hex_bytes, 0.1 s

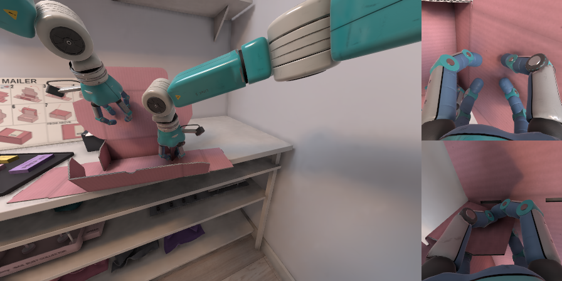R -120 233 432, -1 92 40, -71 27 -65, 4, tips 0 2 118, 9 0 116, 0 20 120, -15 0 117. L -276 96 421, -11 81 58, -91 -31 26, 36, tips 0 24 123, 25 0 123, 0 -25 123, -23 0 123. Base. Head -21 23. Camera 1054, 0 39 92, 100 0 0

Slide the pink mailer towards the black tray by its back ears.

800800800800800800FFF8008008008008008008008008008008008008817ED7A7818852813B5C800800800800800800800800800800800800800800800800800
